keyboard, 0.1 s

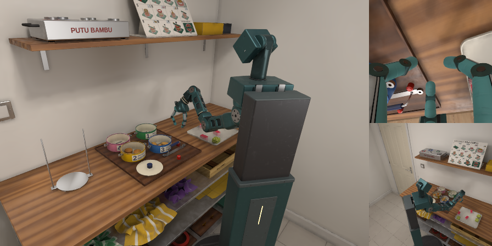R -4 662 1416, -5 100 -7, 100 5 -6, 50, tips 0 -33 153, 29 17 152, -29 17 153. Base. Camera 760, 2 42 91, 100 -4 0

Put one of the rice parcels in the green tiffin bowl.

> d5 w2 x1
